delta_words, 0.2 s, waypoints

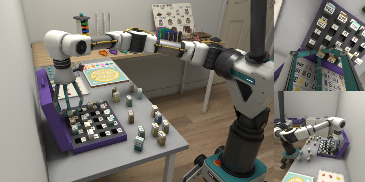R -256 537 759, 1 100 -1, 40 -1 -92, 18, tips 0 -13 198, 14 8 199, -14 8 199. Base. Camera 594, 1 49 87, 100 -3 0

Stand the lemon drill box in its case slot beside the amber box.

R down 3 away 1 close 15t500507498i485495495m513495496 B500500500
